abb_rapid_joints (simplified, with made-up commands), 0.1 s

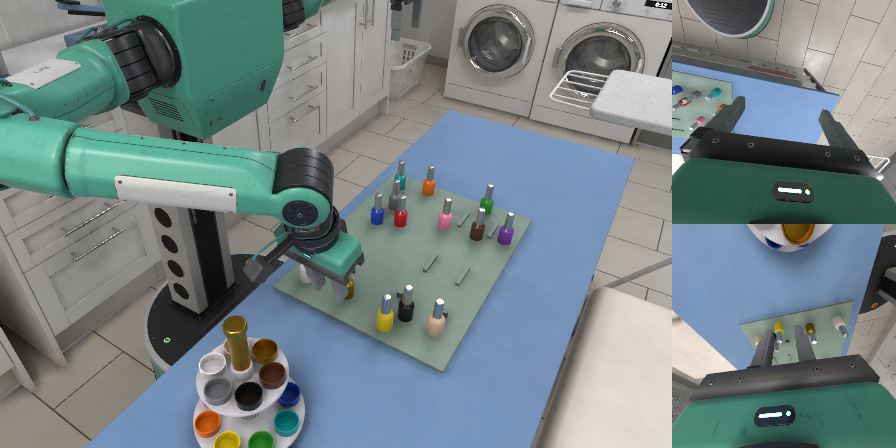R joints 111 62 -115 96 -69 74 123, 597 -367 188, 2 25 -97, -100 8 0, 30. L joints 107 91 -78 133 110 -111 45, 338 421 310, 1 0 -100, 0 100 0, 110. Torso joints 612. Base. Camera 881 -823 721, -41 68 -61, 85 52 1
T_ROB_R: MoveAbsJ [110.6,61.5,-115.0,95.7,-68.9,74.0,123.5], v10, fine, tool0;
T_ROB_R: g_MoveTo 29.8;
T_ROB_L: MoveAbsJ [107.0,91.4,-77.9,132.7,109.8,-110.9,45.0], v10, fine, tool0;
T_ROB_L: g_MoveTo 110.0;
Set_torso [612.0];
Set_base [0.0,0.0,0.0];

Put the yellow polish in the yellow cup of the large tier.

T_ROB_R: MoveAbsJ [105.7,56.8,-114.2,93.6,-65.6,68.2,120.2], v400, fine, tool0;
T_ROB_L: MoveAbsJ [106.8,91.5,-78.1,132.9,109.6,-110.7,44.9], v10, fine, tool0;
Set_torso [614.0];
Set_base [0.0,0.1,0.0];
